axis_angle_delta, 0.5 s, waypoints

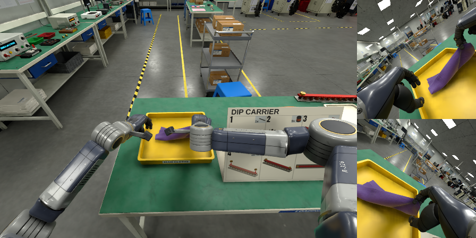R 575 -75 110, 30 -5 -95, 94 -13 31, 32, tips 15 23 124, 24 70 125, 7 71 125, -10 41 66, -22 39 60. L 573 137 111, 29 -16 -94, -94 16 -31, 31, tips 15 -23 124, 23 -69 126, 6 -70 125, -10 -41 66, -21 -39 60. Base. Head 0 43. Camera 116 0 613, 73 0 -68, 0 -100 0

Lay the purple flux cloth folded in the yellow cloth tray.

right position: -0.2 0.0 0.1; rotation: 0.10 0.57 -0.82 0.1; gripper: 3.1; thumb: 0.0 0.0 0.0; index: 0.0 0.1 0.1; middle: 0.0 0.0 0.0; ring: 0.0 0.0 0.0; little: 0.0 0.0 0.0
left position: -0.2 0.0 0.2; rotation: -0.03 0.86 -0.51 0.2; gripper: 3.4; thumb: 0.0 0.4 0.1; index: 0.0 -0.6 0.1; middle: -0.1 0.4 -0.2; little: -0.1 0.0 -0.1
base: 0.0 0.0 0.0
head: 0.1 0.0
